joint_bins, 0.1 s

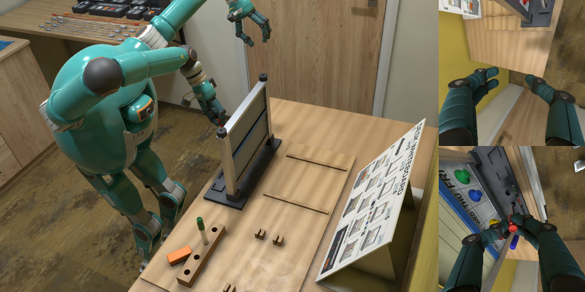R joints 144 39 -100 107 100 -68 -63, 456 34 182, 36 0 -93, -87 37 -33, 5, tips 0 -13 145, 12 7 146, -12 11 147. L joints 135 93 -79 112 -79 91 -130, 485 295 339, 46 1 -89, -89 0 -46, 45, tips 0 32 146, 12 -30 146, -12 -30 147. Torso joints 431. Base. Camera 1060 -836 980, -44 62 -65, 87 48 -14

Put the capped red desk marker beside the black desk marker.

127 128 128 129 127 129 129 0 128 128 128 128 128 128 128 128 128 128 128 128 128 128 128 128 90 128 128 128 128 128 128 128 128 128 128 128 128 128
